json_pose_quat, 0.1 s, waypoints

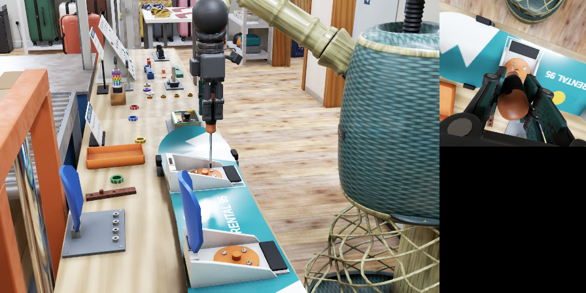R 564 90 223, 0 -1 -100, -21 98 -1, 30. Base. Camera 570 1203 600, -2 -92 -39, -100 2 0
{"arm": {"position": [0.564, 0.090, 0.223], "rotation": [0.001, 0.104, -0.995, 0.003], "gripper": 0.030}, "base": [0.000, 0.000, 0.000]}

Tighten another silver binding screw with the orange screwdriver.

{"arm": {"position": [0.563, 0.090, 0.223], "rotation": [0.005, 0.230, -0.973, 0.003], "gripper": 0.021}}
